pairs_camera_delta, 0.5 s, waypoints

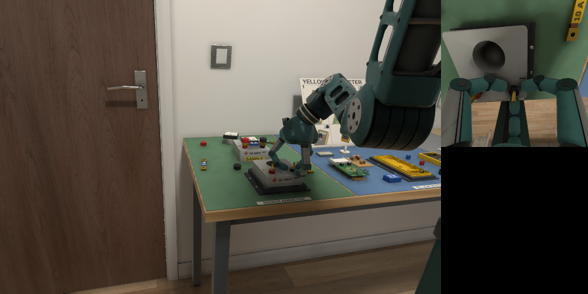R 204 71 720, -4 94 34, 93 16 -32, 28, tips 0 -23 136, 19 11 136, -19 11 136. Base. Camera 352, 3 -94 -34

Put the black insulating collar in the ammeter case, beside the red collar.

position x=+1 y=-11 z=-4 rotation rx=+0.3 ry=+0.3 rz=+0.0 grip=+18 thumb thumb_x=+0 thumb_y=-8 thumb_z=+1 index index_x=+8 index_y=+5 index_z=+1 middle middle_x=-8 middle_y=+4 middle_z=+1
